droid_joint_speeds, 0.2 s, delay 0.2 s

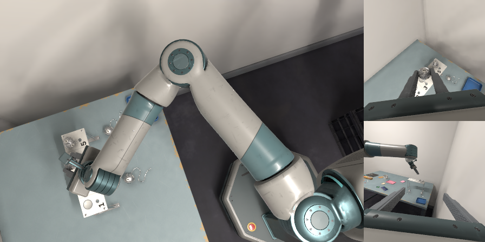R joints 61 21 -29 76 -68 85 -53, 686 -31 524, -14 95 -27, 99 14 -1, 128. L joints 96 9 106 114 -49 -69 -92, 459 738 324, 43 42 -80, 70 -72 0, 41. Torso joints 885. Camera 232 466 1349, 20 -9 -98, -42 -91 0

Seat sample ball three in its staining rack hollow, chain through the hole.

[0.00, 0.00, 0.00, 0.01, 0.00, 0.00, 0.01, 0.00, -0.36, 0.14, 0.25, -0.24, 0.35, 0.03, -0.07, 0.74, 0.000]
